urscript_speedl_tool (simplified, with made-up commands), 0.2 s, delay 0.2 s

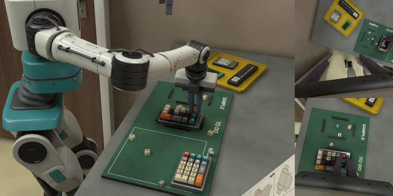R 171 724 1085, 8 96 25, 95 0 -31, 14. L 75 480 1460, 0 100 0, 15 0 -99, 128. Base. Camera 1580, 0 53 85, 100 -1 0

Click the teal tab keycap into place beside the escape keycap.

right: speedl(in_tool([0.000, 0.000, -0.005, 0.00, 0.00, 0.00]), a=5)
right: rq_move(197)
left: speedl(in_tool([0.000, 0.000, 0.000, 0.00, 0.00, 0.00]), a=5)
left: rq_move(0)
set_base([0.000, 0.000, 0.00])
